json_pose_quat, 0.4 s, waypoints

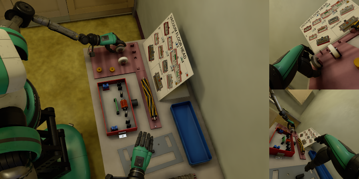R 481 -224 950, 32 56 -77, 36 68 64, 96, tips 15 -12 123, 21 106 124, 4 106 125, -13 107 122, -28 104 102. L 550 405 807, 52 -3 -85, -85 3 -52, 43, tips 15 -7 124, 15 -87 125, 6 -43 74, -10 -41 66, -22 -40 59. Base. Camera 295 -560 2171, 17 44 -88, 96 -27 5
{"right": {"position": [0.481, -0.224, 0.950], "rotation": [0.090, 0.232, 0.911, 0.330], "gripper": 0.096, "thumb": [0.015, -0.012, 0.123], "index": [0.021, 0.106, 0.124], "middle": [0.004, 0.106, 0.125], "ring": [-0.013, 0.107, 0.122], "little": [-0.028, 0.104, 0.102]}, "left": {"position": [0.550, 0.405, 0.807], "rotation": [0.185, -0.666, 0.695, -0.199], "gripper": 0.043, "thumb": [0.015, -0.007, 0.124], "index": [0.015, -0.087, 0.125], "middle": [0.006, -0.043, 0.074], "ring": [-0.010, -0.041, 0.066], "little": [-0.022, -0.040, 0.059]}, "base": [0.000, 0.000, 0.000]}

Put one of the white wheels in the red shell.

{"right": {"rotation": [0.091, 0.234, 0.911, 0.328]}, "left": {"gripper": 0.033, "thumb": [0.015, -0.013, 0.124], "index": [0.015, -0.080, 0.126], "ring": [-0.010, -0.041, 0.065], "little": [-0.021, -0.040, 0.058]}}
